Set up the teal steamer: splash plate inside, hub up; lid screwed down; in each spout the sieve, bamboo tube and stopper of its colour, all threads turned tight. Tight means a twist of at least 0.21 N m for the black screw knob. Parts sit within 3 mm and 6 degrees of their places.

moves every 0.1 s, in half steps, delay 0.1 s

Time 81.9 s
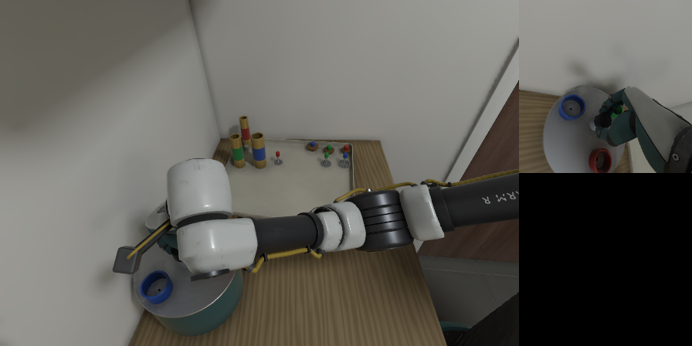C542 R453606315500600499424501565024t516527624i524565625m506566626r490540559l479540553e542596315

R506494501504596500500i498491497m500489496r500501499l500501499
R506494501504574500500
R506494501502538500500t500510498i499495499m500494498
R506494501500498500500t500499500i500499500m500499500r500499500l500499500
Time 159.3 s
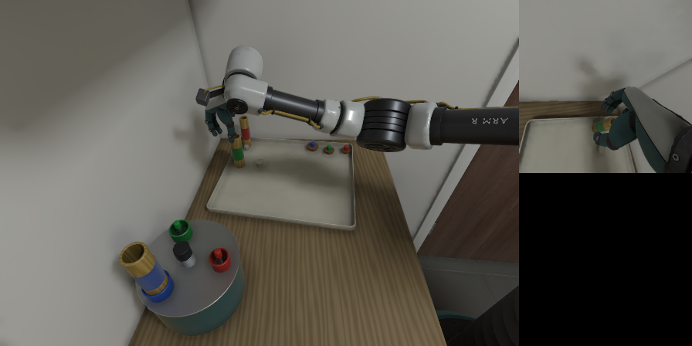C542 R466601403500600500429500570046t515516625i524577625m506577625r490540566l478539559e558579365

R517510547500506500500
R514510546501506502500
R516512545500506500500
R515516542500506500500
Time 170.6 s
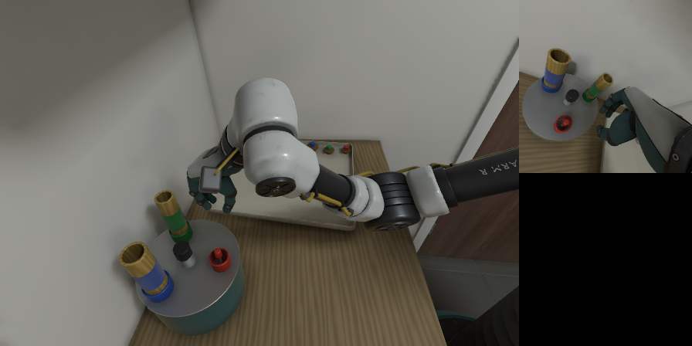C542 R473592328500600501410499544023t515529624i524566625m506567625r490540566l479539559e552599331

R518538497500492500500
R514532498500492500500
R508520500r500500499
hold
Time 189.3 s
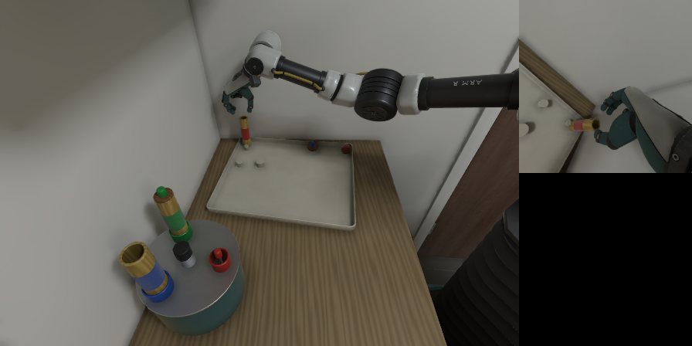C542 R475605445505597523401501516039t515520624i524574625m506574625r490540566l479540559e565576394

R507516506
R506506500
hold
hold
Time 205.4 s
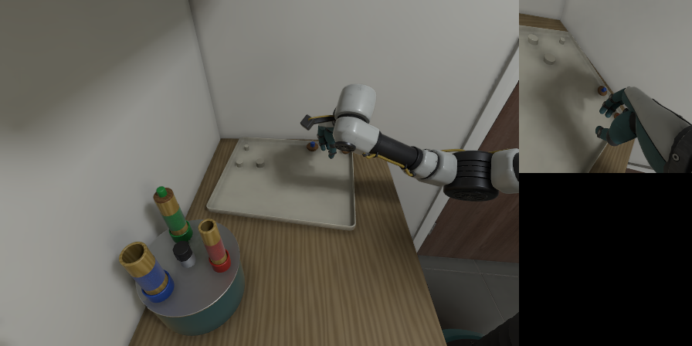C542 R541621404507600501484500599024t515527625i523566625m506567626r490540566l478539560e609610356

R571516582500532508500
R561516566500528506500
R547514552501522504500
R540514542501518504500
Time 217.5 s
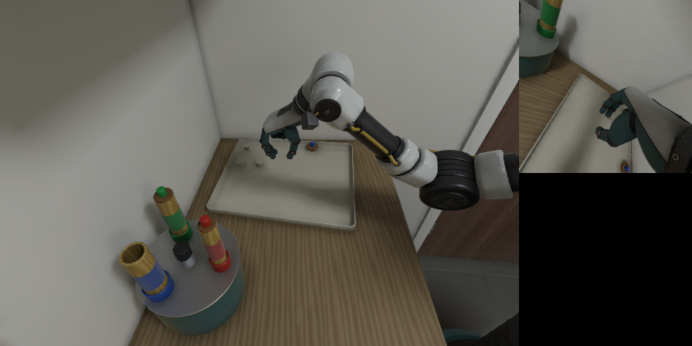C542 R505603379503600508406500533025t515526624i523567625m506567625r490540566l478539559e587600345

R556540600504492499500
R556540600504492499500
R557540599504492499500
R556538597504492499500
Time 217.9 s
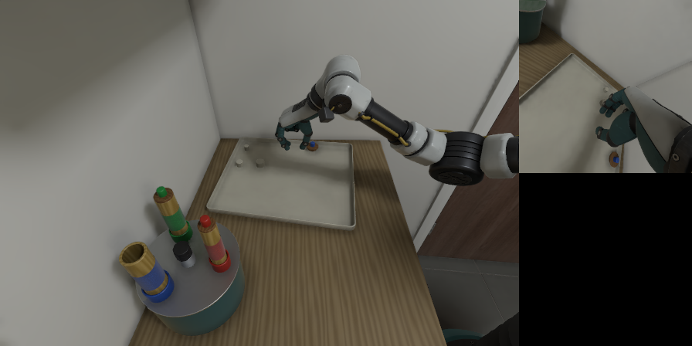C542 R516611398504599511404501528025t515526624i523567625m506567625r490540566l478539559e602600361

R553536592504492499500
R547532583504494499500
R540528568503494500500
R531522554503496500500
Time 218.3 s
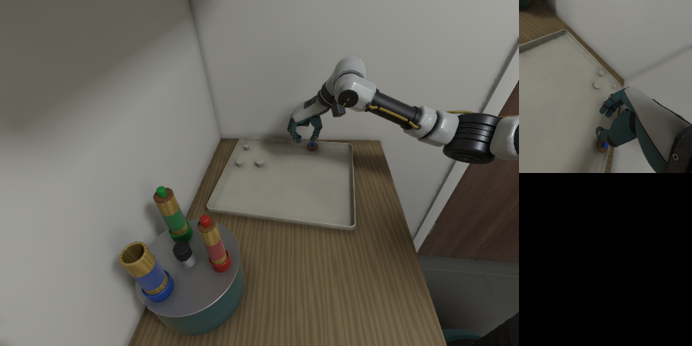C542 R525618416505599513403502523025t515526624i523567625m506567625r490540566l478539559e614596372

R526518542503496500500
R524518538503496500500
R523518537
R523520537503496500500
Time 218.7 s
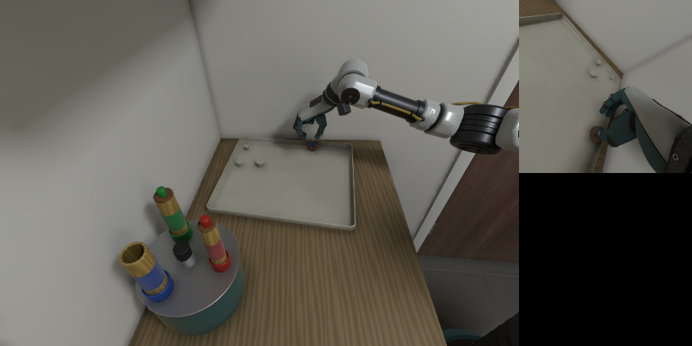C542 R530623426505599515402502520025t515526624i523567625m506567625r490540566l478539559e619593376

R521522535
R521526532
R516528521501498501500
R511528511
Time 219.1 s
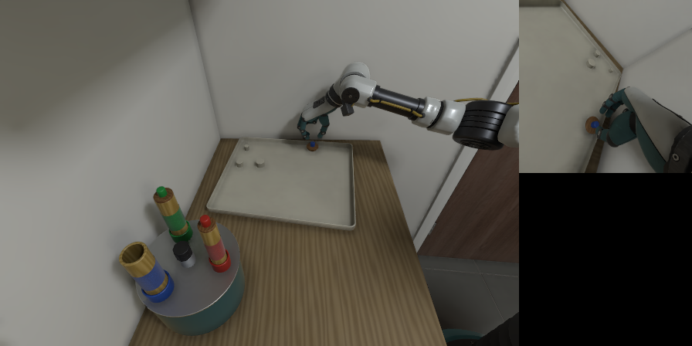C542 R534628433505599516402502518025t515526624i523567625m506567625r490540566l478539559e621592377

R506516503
R503504500
hold
hold
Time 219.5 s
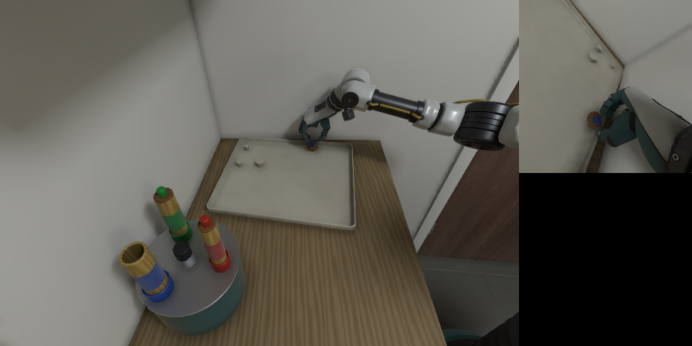C542 R535632435504599516402501518025t515526624i523567625m506567625r490540566l478539559e621593377

hold
R500504497
R496514499501500501500t500504500i500496500m500495500
R496522499
R497520497t500504500i500496500m500495500
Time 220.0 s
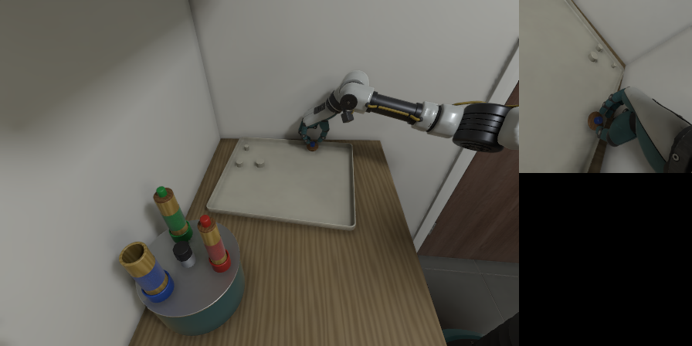C542 R534634435504599517402501518021t515528624i524564625m506564625r490540566l478539559e620593377

R501512499t500504500i500496500m500495500
R503502497i500496500m500495500
Rt500504500i500496500m500495500
Rt500504500i500496500m500495500
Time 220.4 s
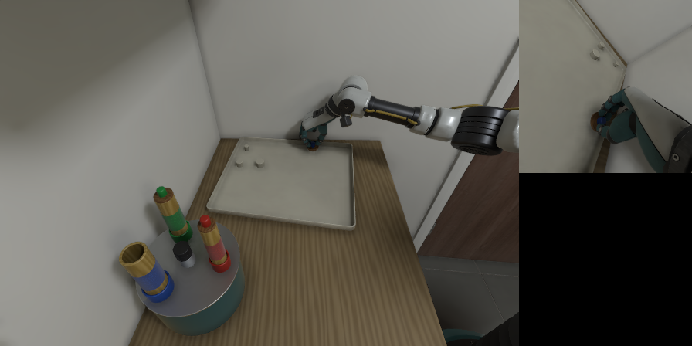C542 R534637435504598517402501518011t515532624i524559625m506559626r490540566l478539559e619594375

Rt500499500i500496500m500500499
Ri500495500m500500499
Rt500503499i500500499m500497499
Rt501509498i500500499m500495499r500500499l501500499
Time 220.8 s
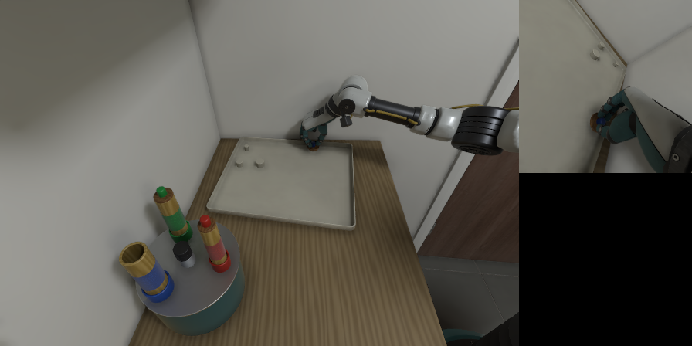C542 R534637435504598517402501518010t515531625i524555626m506558625r490540566l478539559e620594376

Rt501512497i499499499m500495498r500500497l501500497
Ri499497499
Rt500508498m499495498r500500497l500500497
R501488499r500500497
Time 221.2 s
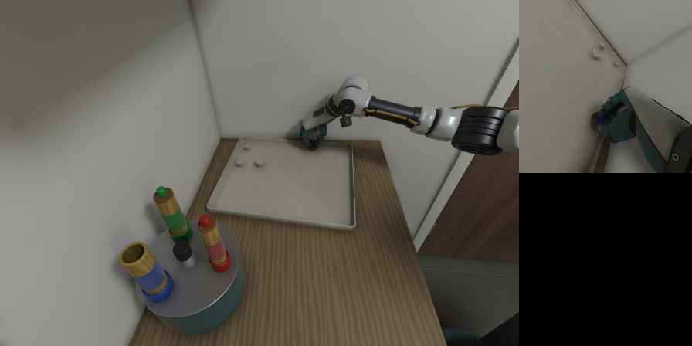C542 R534637435504598517402501518008t515534624i524557625m507557626r490540563l479540557e620594376

R501472499500498503500m500494498r500500497l500500498
R500456497r500500497l501501498
R497446492
R486440477r500501498l500501498
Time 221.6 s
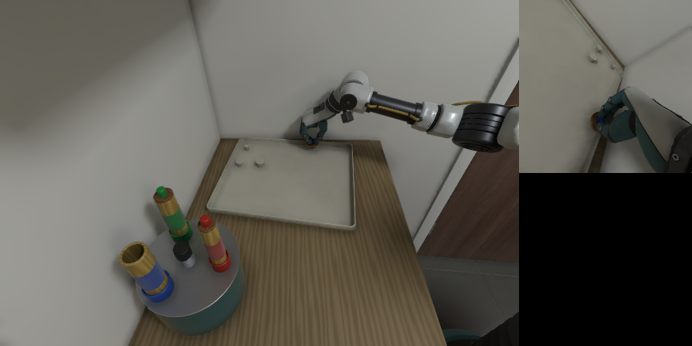C542 R533633435502599517401500517008t515534624i524557625m507557626r491540560l479540554e620593377

R469438461
R456442445
R449446438r499501499l500501499
R453454442
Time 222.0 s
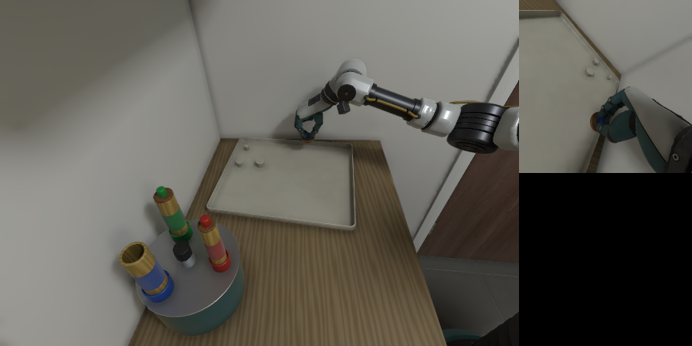C542 R527622428502599517401499517008t515534624i524556625m507557626r491541558l479541552e617592376

R464464453
R480476472m499494497r500501499
R493486487
hold
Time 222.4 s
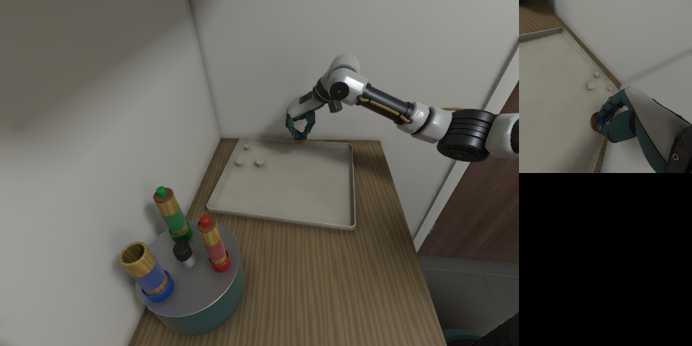C542 R521617421503599517401500517008t515534624i524556625m506556626r490542557l478542552e609594371

hold
B500500501
B502501509
B505504525
B508507543
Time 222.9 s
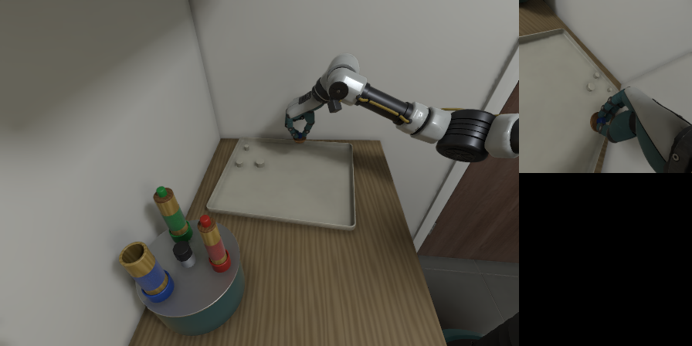C542 R519617420502599517401500516007t515534624i523556625m506556626r490542557l478542552e607594370

B510509557
B511511566
B512512570
B512511568
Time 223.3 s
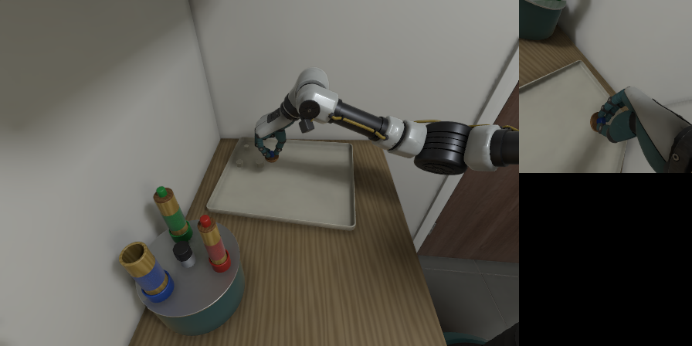C542 R493617394500599517400500501007t515534624i523556625m506556626r490542557l478542552e588594359

B510509559
B508507546
R505496502 B505505529
Rt499508498i500498500r500501500
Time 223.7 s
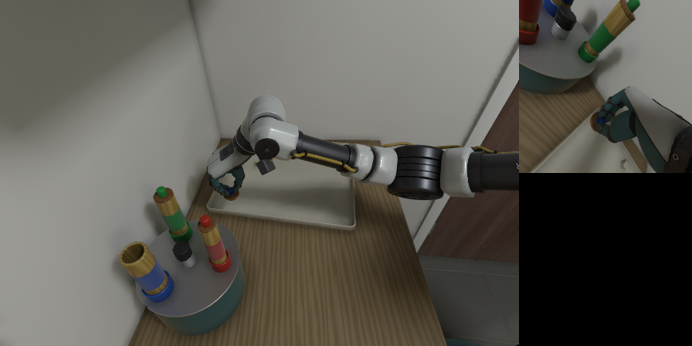C542 R469617361497599517401500484007t515534624i523556625m506556626r490542557l478542552e568594343

hold
hold
hold
hold
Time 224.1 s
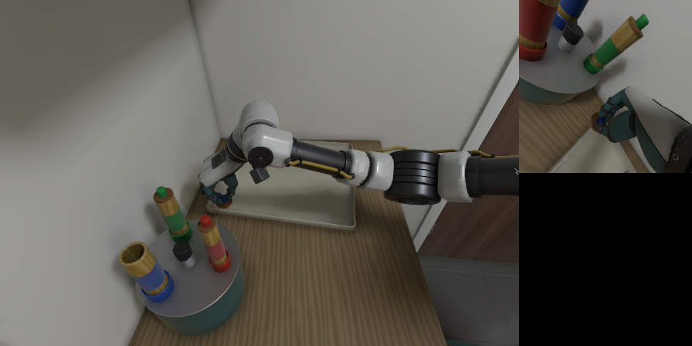C542 R467617357497599517402500482007t515534625i524556625m506556626r490543557l478542552e566594340

hold
hold
hold
hold
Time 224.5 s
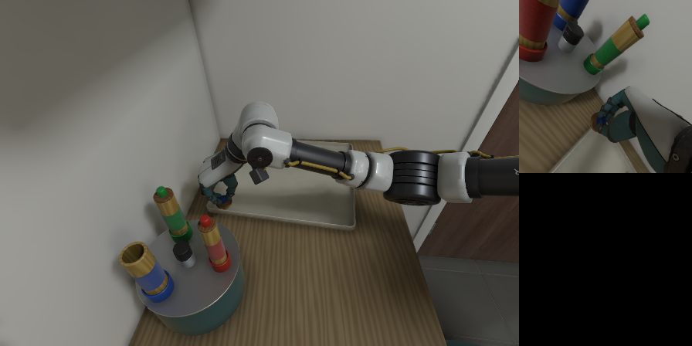C542 R466617357497599517402500482007t515534625i524556625m506556626r490543557l478542552e566594340

R504480498
R502460495
R501432488
R502416481
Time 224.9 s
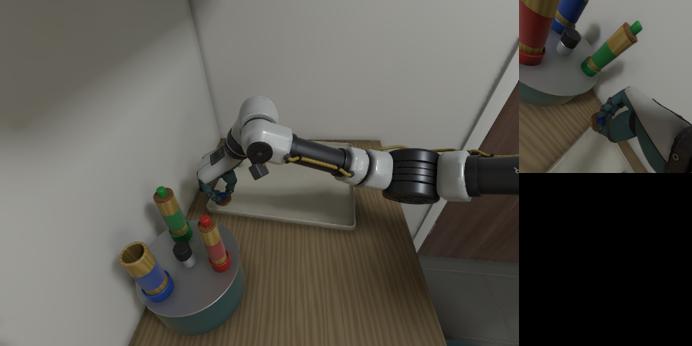C542 R466613357496599517402500482007t515534625i524556625m506556626r490543557l478542552e565593340

R502404466
R500402453
R500404434
R497406419
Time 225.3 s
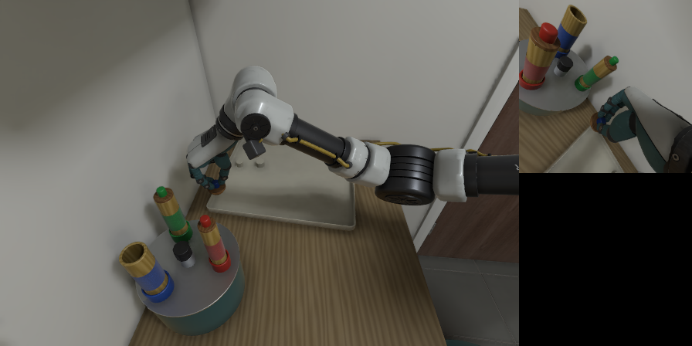C542 R466596350496599517402499482007t515534625i524556625m506556626r490543557l478542552e560588337

R492416404
R486422396
R475434390
R464442391
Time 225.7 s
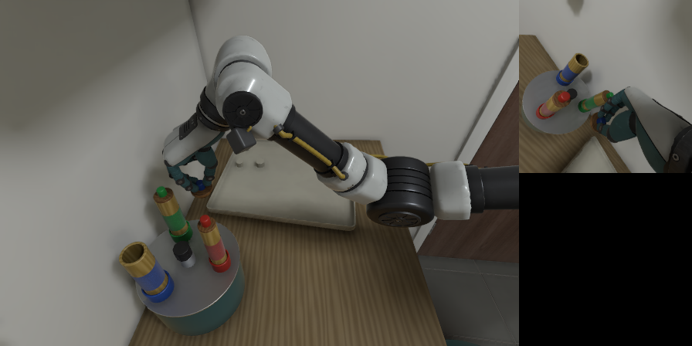C542 R464581333496599517402499482007t515534625i524556625m506556626r490543557l478542552e550584323

R449454391
R439466398
R439482414
R447492430t498509497m500493496r500500499
